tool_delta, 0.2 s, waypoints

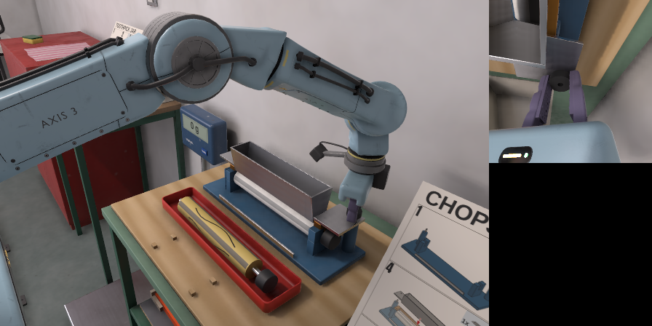R 213 415 577, 0 100 0, 47 0 88, 25. Base. Camera 533, 0 49 87, 100 -1 0

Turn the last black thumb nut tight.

R495498500500500555475
